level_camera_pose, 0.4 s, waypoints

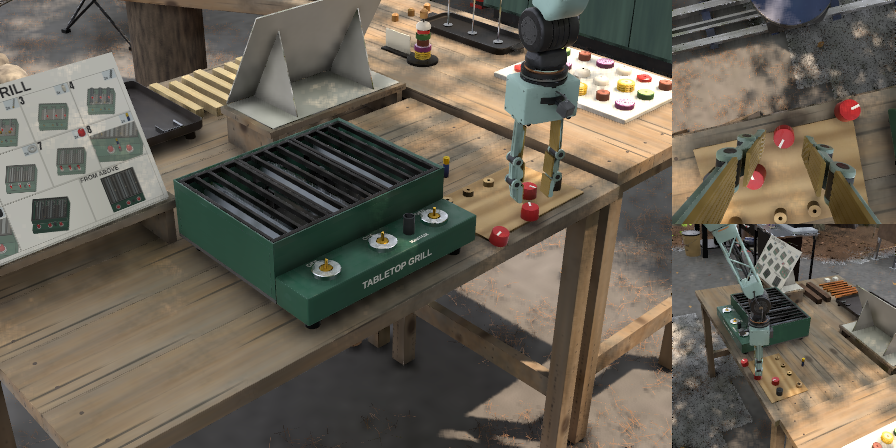R 386 965 1757, 0 100 0, -94 0 -34, 57. Base. Camera 1043, -1 51 86, 100 2 0
R597741689500600500406500466057 B500500500

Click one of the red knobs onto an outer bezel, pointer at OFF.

R596752689500600500407500464057
